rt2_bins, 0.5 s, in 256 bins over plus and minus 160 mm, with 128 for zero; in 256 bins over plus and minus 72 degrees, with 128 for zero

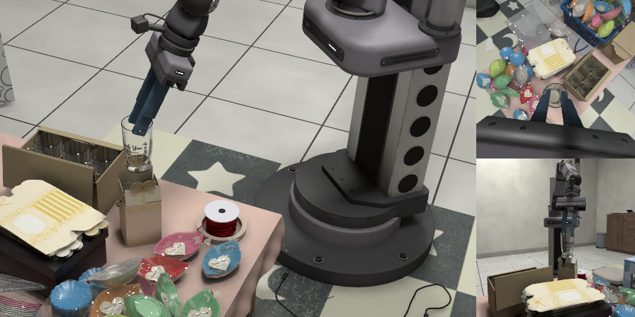R 607 163 271, 40 -5 -91, -9 -100 1, 27. Camera 959 1370 1091, -34 -74 -58, -92 39 5

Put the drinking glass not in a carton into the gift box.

0 128 130 81 129 128 128 188
